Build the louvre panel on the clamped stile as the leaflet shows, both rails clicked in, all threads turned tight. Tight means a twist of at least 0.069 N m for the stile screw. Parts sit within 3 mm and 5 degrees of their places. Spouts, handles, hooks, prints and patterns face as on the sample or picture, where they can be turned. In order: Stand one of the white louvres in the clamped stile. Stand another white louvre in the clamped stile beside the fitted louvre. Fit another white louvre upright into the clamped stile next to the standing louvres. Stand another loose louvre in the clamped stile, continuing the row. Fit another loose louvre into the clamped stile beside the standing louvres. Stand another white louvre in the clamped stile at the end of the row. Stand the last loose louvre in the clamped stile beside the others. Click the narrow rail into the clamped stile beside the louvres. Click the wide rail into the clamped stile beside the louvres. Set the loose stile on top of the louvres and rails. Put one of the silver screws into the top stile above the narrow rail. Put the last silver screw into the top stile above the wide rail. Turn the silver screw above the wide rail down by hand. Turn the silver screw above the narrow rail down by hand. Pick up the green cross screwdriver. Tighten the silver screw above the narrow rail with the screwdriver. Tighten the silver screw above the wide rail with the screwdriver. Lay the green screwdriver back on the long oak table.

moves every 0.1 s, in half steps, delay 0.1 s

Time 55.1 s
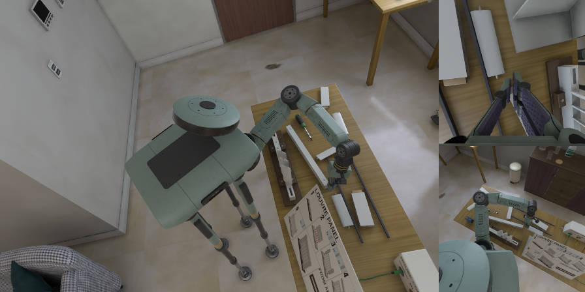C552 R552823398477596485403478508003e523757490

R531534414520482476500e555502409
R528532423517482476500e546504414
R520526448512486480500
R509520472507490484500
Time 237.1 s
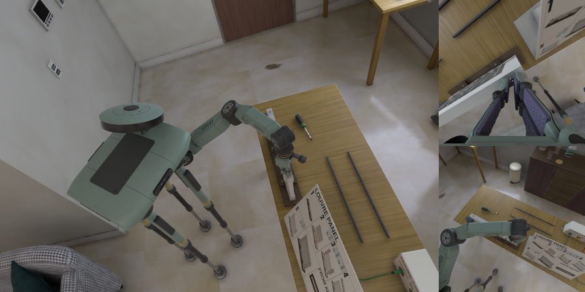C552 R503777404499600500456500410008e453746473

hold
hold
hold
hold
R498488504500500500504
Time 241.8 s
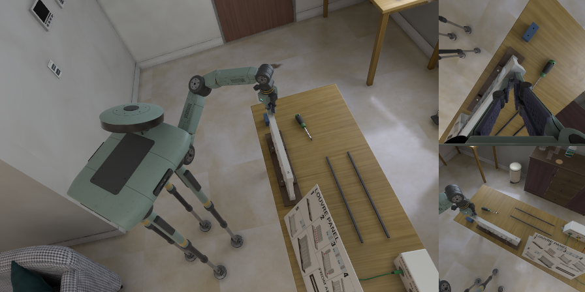C552 R495776493500600501581500559007e413738521

R493500498500614500500
R493500501500618500500
R494500502500614500500
R494500502500614500500
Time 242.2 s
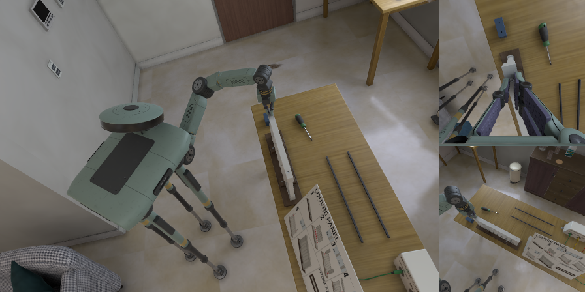C552 R494776493501600501597499475007e415745525

R494500505500614500500
R495500507500618500500e501510504
R497500505501616502500e496500501
R498500507500616500500e493494501
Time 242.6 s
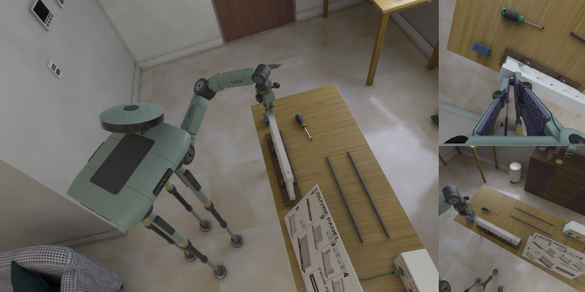C552 R493776494501600500533500406007e415750527

R499500508500618500500
R501500507502616499500e498498501
R502500506502616499500
R505500506500616500500e500496497
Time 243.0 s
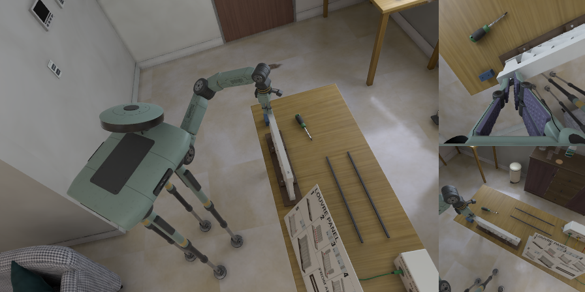C552 R493776496501600499457500410007e415750528

R507500505500616500500e502496496
R505500503502616499500e505498496
R507500502502618499500e505498496
R507500502500616500500
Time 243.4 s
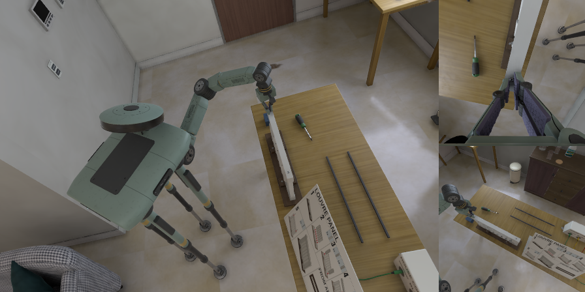C552 R494776496500600499403500476007e416750527

R507500499500616500500e505498496
R506498498502616499500
R505498496502618499500e502496496
R505498496500614500500e503494495
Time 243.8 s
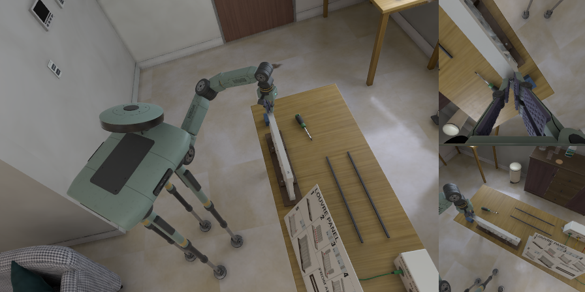C552 R496776496499600500427500569007e418750526

R503498495500616500500
R502498493499616498500
R501498494499610498500
R500498497502568499500
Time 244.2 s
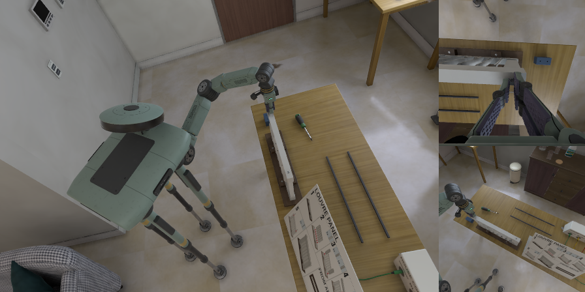C552 R496776495500600500504500600007e420753526

R500498500502524499500
hold
hold
R500498500500498500510
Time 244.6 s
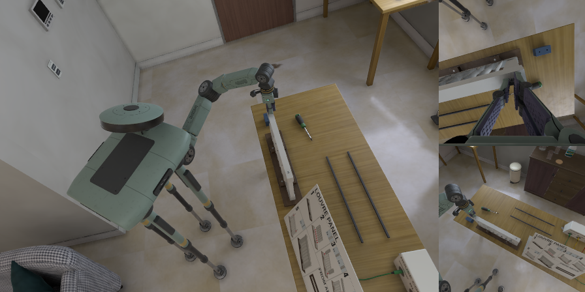C552 R496776495500600500515500599007e420754526

R500498500500498500507
hold
hold
R500502500500492500500
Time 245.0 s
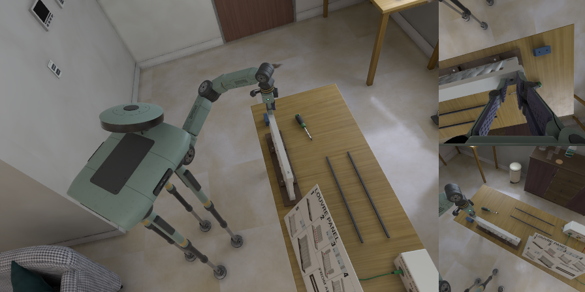C552 R496776495500600500515500599018e421753526

R500500503500452500500
R499498506500408500500
R498496507500386500500
R497498505500386500500
